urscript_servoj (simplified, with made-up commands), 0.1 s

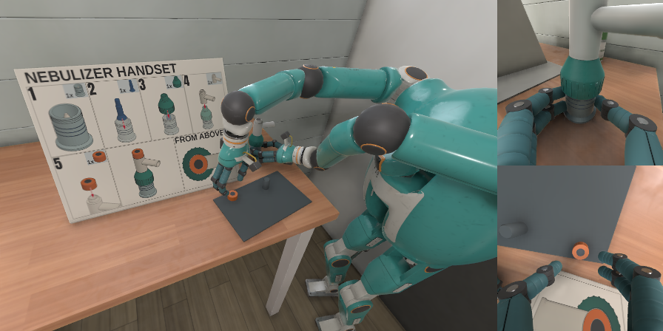R joints 98 25 -71 54 87 -93 5, 578 -38 63, 3 -5 -100, 73 69 -1, 51, tips 0 -34 145, 12 33 147, -12 33 146. L joints 116 -1 -120 90 6 -64 -129, 474 -251 26, 77 -58 -25, -60 -80 0, 35, tips 0 27 145, 12 -25 146, -12 -25 146. Torso joints 482. Base. Camera 606 421 520, -12 -75 -65, -99 10 7
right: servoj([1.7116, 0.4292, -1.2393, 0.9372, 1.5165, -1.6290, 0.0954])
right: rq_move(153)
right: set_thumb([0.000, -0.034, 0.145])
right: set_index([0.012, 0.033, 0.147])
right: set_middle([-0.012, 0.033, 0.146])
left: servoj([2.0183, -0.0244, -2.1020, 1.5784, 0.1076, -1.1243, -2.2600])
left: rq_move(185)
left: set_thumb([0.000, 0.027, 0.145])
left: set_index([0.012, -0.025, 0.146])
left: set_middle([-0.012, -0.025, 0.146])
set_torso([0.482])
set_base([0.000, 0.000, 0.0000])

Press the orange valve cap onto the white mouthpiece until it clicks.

right: servoj([1.7129, 0.4139, -1.2421, 0.9097, 1.5115, -1.6253, 0.0552])
right: set_middle([-0.012, 0.033, 0.147])
left: servoj([2.0172, -0.0245, -2.1028, 1.5780, 0.1059, -1.1242, -2.2592])
left: rq_move(215)
left: set_thumb([0.000, -0.006, 0.130])
left: set_index([0.012, 0.000, 0.137])
left: set_middle([-0.012, 0.000, 0.137])
